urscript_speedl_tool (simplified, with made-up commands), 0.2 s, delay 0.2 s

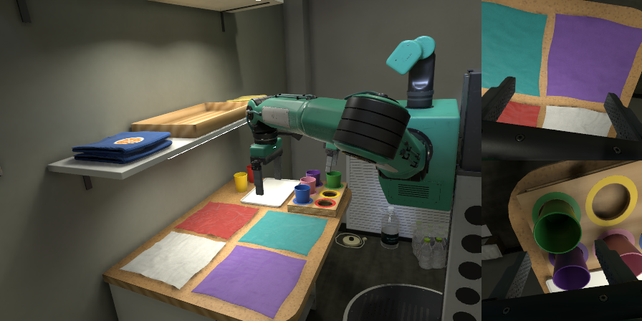R 347 474 1323, -15 99 9, -51 0 -86, 79. L 48 342 862, 0 100 0, -51 0 -86, 110. Base. Camera 601, -3 30 95, 100 10 0

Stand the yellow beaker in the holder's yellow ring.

right: speedl(in_tool([-0.157, 0.056, 0.024, 0.00, 0.01, 0.00]), a=5)
right: rq_move(50)
left: speedl(in_tool([0.000, 0.000, 0.000, 0.00, 0.00, 0.00]), a=5)
left: rq_move(0)
set_base([0.000, 0.000, 0.00])
